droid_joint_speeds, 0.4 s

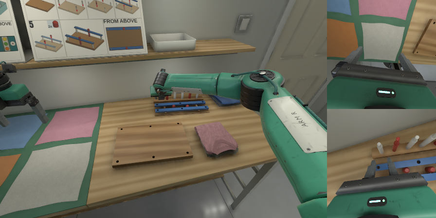R joints 96 15 -109 67 -113 55 -115, 841 -71 77, 62 0 -78, 0 -100 0, 34. L joints 108 68 -90 105 101 -103 39, 529 403 221, 0 0 -100, 1 -100 0, 110. Torso joints 549. Base. Head -7 38. Camera 141 -9 532, 78 -9 -61, -12 -99 0

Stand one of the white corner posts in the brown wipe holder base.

[-0.16, -0.20, 0.05, -0.55, 0.13, -0.15, -0.35, 0.69, 0.00, 0.00, 0.00, 0.00, 0.00, 0.00, 0.00, 0.00, 0.000, 0.000, 0.000, 0.000, 0.00, 0.00]
